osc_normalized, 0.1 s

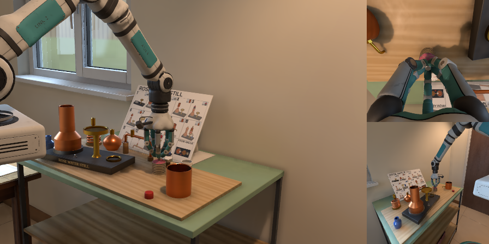R 617 78 88, -1 0 -100, 67 74 0, 12, tips 0 -13 147, 12 -4 147, 9 11 147, -9 12 147, -13 -4 147. Base. Camera -105 -936 492, 62 75 -23, 78 -63 3

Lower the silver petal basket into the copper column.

[0.000, 0.000, 0.000, 0.000, 0.000, 0.000, 1.00, 0.000, 0.008, -0.004, -0.008, 0.000, -0.005, 0.000, 0.000, 0.000, 0.000, 0.000, 0.000, 0.000, 0.000, 0.000, 0.000, 0.000, 0.000]
